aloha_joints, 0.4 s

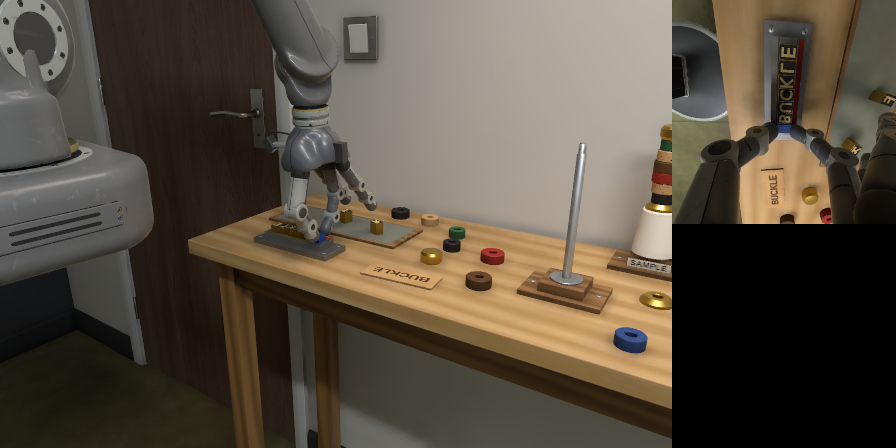R joints -26 34 -19 121 18 29 -28, 522 74 48, 6 1 -100, 99 13 6, 14, tips 0 -20 176, 30 121 160, 0 18 178, -30 119 162. Torso joints 810. Camera -72 -559 348, 67 67 -32, 70 -71 -2
[-0.453, 0.600, -0.337, 2.110, 0.320, 0.510, -0.491, 0.09, 0.000, -0.020, 0.176, 0.030, 0.121, 0.160, 0.000, 0.018, 0.178, -0.030, 0.119, 0.162, 0.810]

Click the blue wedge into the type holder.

[-0.456, 0.599, -0.339, 2.107, 0.316, 0.514, -0.489, 0.05, 0.000, -0.016, 0.175, 0.030, 0.116, 0.165, 0.000, 0.016, 0.177, -0.030, 0.119, 0.162, 0.810]
